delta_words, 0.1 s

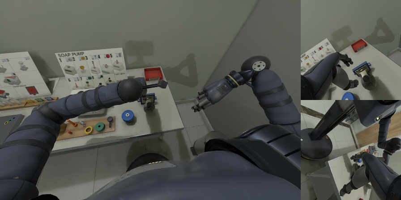R 255 411 273, -22 94 26, -77 0 -64, 96, tips 15 -12 123, 24 105 124, 6 106 125, -10 40 66, -21 39 60. L -30 408 329, 14 98 14, 12 12 -99, 54, tips 15 -12 125, 24 -81 126, 6 -81 125, -10 -40 66, -22 -39 60. Base. Head -16 55. Camera 1415, 0 82 57, 100 0 0

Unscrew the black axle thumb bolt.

R right 0t500500500i499500500r500500499l500500500 L right 18 down 31 near 1 tipnear 4 cw 5 tipleft 5 open 1t501501500i500500500m500500500r500499500l500499499 B500500500
